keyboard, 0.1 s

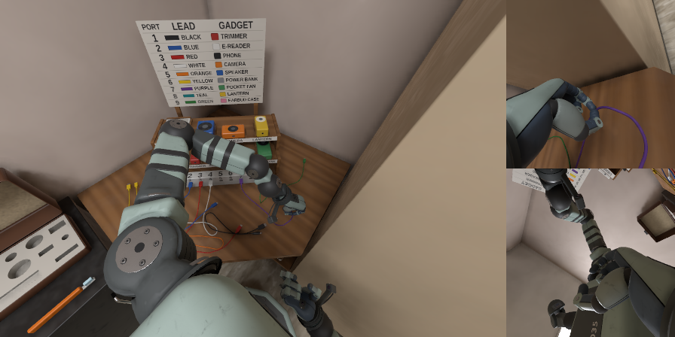R 109 455 62, 7 -99 10, -88 -1 48, 14, tips 15 21 91, 14 58 92, 6 36 62, -9 34 55. L 144 599 292, 0 100 2, -100 0 -5, 0, tips 15 -32 91, 16 -43 92, 5 -38 54, -8 -36 48. Base. Head 40 49. Camera 1466, 0 76 65, 100 0 0

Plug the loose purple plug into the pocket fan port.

L> a6 f16 s7 i2 e2
